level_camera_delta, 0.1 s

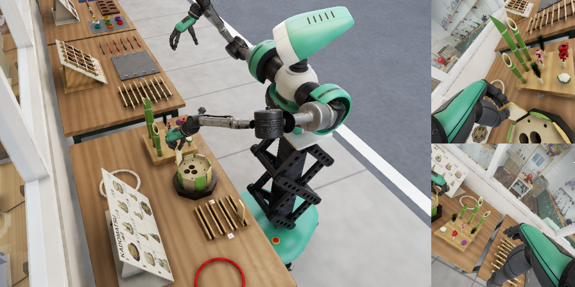R -148 772 1555, 0 100 0, -91 0 -42, 96, tips 15 -12 123, 21 106 124, 4 106 125, -13 107 122, -28 104 102. L -170 1035 1109, -1 100 2, 93 2 -36, 3, tips 15 -37 124, 23 -56 125, 6 -56 126, -10 -43 56, -22 -41 51. Base. Camera 1241, 0 67 74, 100 0 0

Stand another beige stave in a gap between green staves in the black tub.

R500500500 L500540499500499500497t502482493i499508497m500509496r500500500l500500500 B500500500
